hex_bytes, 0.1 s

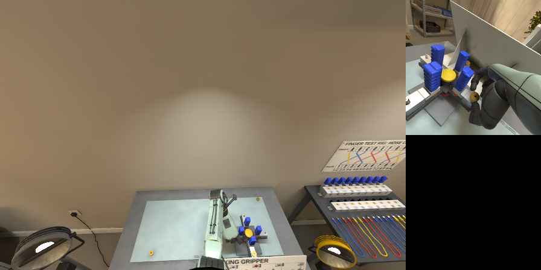R 168 960 333, 17 99 4, 27 0 -96, 12, tips 13 34 129, 33 77 131, 8 53 86, -13 49 76. Base. Camera 1071, 0 60 80, 100 0 0

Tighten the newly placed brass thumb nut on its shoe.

800800800800800800F5D8178168017F77E38008007FF817800800800800800800
